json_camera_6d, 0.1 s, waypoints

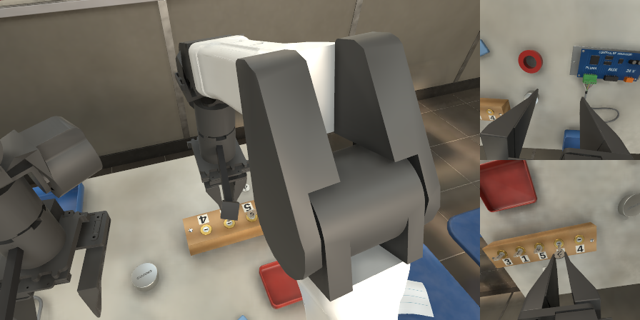R -22 78 513, 0 69 72, -95 22 -21, 17. L -217 192 366, 3 73 69, -98 14 -11, 75. Camera 492, -2 -73 -68
{"right": {"position": [-0.022, 0.078, 0.513], "rotation": [0.305, 0.690, -0.656, -0.952, 0.219, -0.212], "gripper": 0.017}, "left": {"position": [-0.217, 0.192, 0.366], "rotation": [0.177, 0.671, -0.720, -0.984, 0.142, -0.109], "gripper": 0.075}}

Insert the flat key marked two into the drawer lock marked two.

{"right": {"position": [-0.024, 0.079, 0.515], "rotation": [0.305, 0.694, -0.652, -0.952, 0.219, -0.213], "gripper": 0.012}, "left": {"position": [-0.217, 0.192, 0.366], "rotation": [0.176, 0.671, -0.720, -0.984, 0.141, -0.109], "gripper": 0.075}}
